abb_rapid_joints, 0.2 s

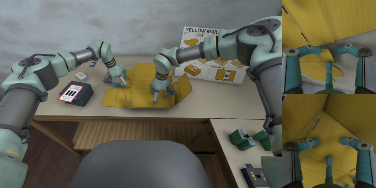R joints 105 17 -127 89 -91 69 129, 529 -95 14, 1 1 -100, -9 100 1, 64, tips 0 -39 143, 34 20 143, -36 21 143. L joints 87 22 -96 60 -100 83 108, 636 115 17, 4 -29 -96, -12 95 -29, 44, tips 0 30 133, 26 -15 132, -26 -15 132. Torso joints 283. Base. Head 0 48. Camera 101 1 517, 67 0 -74, 0 -100 0
T_ROB_R: MoveAbsJ [105.5,17.0,-126.9,89.2,-91.3,68.6,128.7], vmax, fine, tool0;
T_ROB_R: g_MoveTo 64.2;
T_ROB_R: Set_thumb [0.0,-39.3,142.6];
T_ROB_R: Set_index [34.0,20.1,142.7];
T_ROB_R: Set_middle [-35.7,21.1,143.2];
T_ROB_L: MoveAbsJ [86.6,22.2,-96.3,59.7,-100.2,82.9,107.9], vmax, fine, tool0;
T_ROB_L: g_MoveTo 43.9;
T_ROB_L: Set_thumb [0.0,29.9,132.6];
T_ROB_L: Set_index [26.0,-15.1,132.5];
T_ROB_L: Set_middle [-25.9,-14.9,132.3];
Set_torso [283.0];
Set_base [0.0,0.0,0.0];
Set_head [0.1,48.1];

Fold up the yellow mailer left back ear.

T_ROB_R: MoveAbsJ [103.8,16.3,-127.7,88.6,-92.1,67.7,130.2], vmax, fine, tool0;
T_ROB_R: g_MoveTo 79.1;
T_ROB_R: Set_thumb [0.0,-40.4,143.4];
T_ROB_R: Set_index [44.0,33.1,145.7];
T_ROB_R: Set_middle [-43.8,18.5,145.2];
T_ROB_L: MoveAbsJ [85.1,20.7,-94.3,57.4,-98.8,81.3,107.1], vmax, fine, tool0;
T_ROB_L: g_MoveTo 43.6;
T_ROB_L: Set_thumb [0.0,30.0,132.5];
T_ROB_L: Set_index [26.2,-15.4,132.2];
T_ROB_L: Set_middle [-26.0,-14.8,132.2];
Set_head [-0.1,48.0];
